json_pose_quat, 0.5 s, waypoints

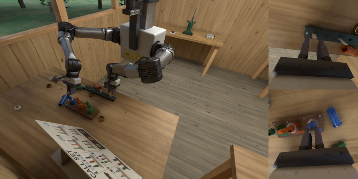R 591 -104 115, 39 9 -92, 21 -98 0, 12. L 381 41 66, 19 4 -98, 21 -98 0, 24. Base. Camera 827 548 692, -61 -43 -67, -62 78 6
{"right": {"position": [0.591, -0.104, 0.115], "rotation": [0.023, -0.973, -0.102, -0.204], "gripper": 0.012}, "left": {"position": [0.381, 0.041, 0.066], "rotation": [0.009, -0.990, -0.103, -0.099], "gripper": 0.024}, "base": [0.000, 0.000, 0.000]}

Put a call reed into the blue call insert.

{"right": {"position": [0.592, -0.105, 0.106], "rotation": [0.016, -0.981, -0.103, -0.166], "gripper": 0.026}, "left": {"position": [0.381, 0.039, 0.043], "rotation": [0.013, -0.989, -0.102, -0.104], "gripper": 0.012}}
